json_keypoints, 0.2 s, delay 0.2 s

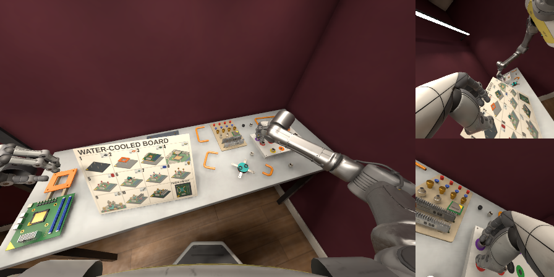R 691 -313 858, -6 0 -100, 100 0 -6, 27, tips 15 28 134, 25 71 135, 7 72 135, -11 43 71. L 328 449 1109, 23 -44 -87, -49 72 -49, 29, tips 15 -28 134, 26 -73 135, 7 -74 135, -11 -44 71. Base. Camera 131 1 1458, 68 -1 -73, -1 -100 0
{"right": {"points": [697.9, -312.2, 977.8, 667.3, -312.5, 859.4, 714.3, -312.5, 856.6], "thumb": [14.9, 28.1, 134.1], "index": [25.0, 70.9, 135.0], "middle": [6.7, 71.8, 134.6], "ring": [-10.8, 43.5, 71.2]}, "left": {"points": [299.8, 500.8, 1213.1, 315.9, 466.1, 1096.7, 340.0, 430.9, 1120.9], "thumb": [14.9, -28.2, 134.0], "index": [26.0, -73.0, 135.3], "middle": [6.8, -73.8, 135.4], "ring": [-11.0, -43.7, 71.1]}, "base": [0.0, 0.0, 0.000]}

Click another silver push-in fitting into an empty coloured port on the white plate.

{"right": {"points": [697.3, -312.3, 961.0, 663.4, -312.8, 843.2, 713.8, -312.8, 839.5], "thumb": [14.5, 27.8, 134.0], "index": [26.0, 75.2, 135.7], "middle": [6.9, 73.7, 135.7], "ring": [-10.8, 43.5, 70.7]}, "left": {"points": [300.8, 500.4, 1213.1, 316.7, 465.8, 1096.6, 341.0, 430.4, 1120.8], "thumb": [14.9, -27.8, 134.1], "index": [26.0, -73.4, 135.5], "middle": [6.8, -73.9, 135.7], "ring": [-11.0, -43.9, 70.9]}, "base": [-0.1, 0.0, 0.000]}
